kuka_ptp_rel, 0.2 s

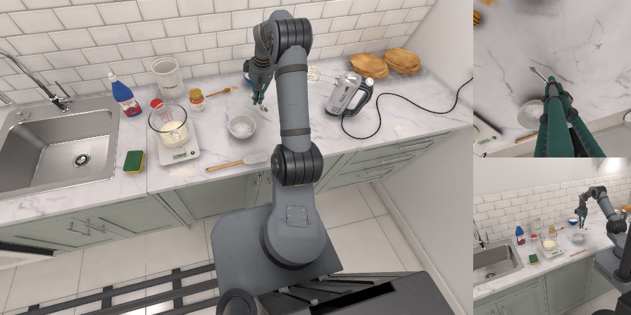R joints 19 -12 45 78 -18 65 -45, 658 -105 983, 3 -1 -100, 35 -94 2, 11. Torso joints 820. Base. Camera 6 153 1638, 50 -12 -86, -24 -97 0

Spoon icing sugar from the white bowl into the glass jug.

PTP_REL {A1 -0.64, A2 0.17, A3 -3.92, A4 5.26, A5 0.00, A6 -4.16, A7 9.71}
GRIP(4.0)
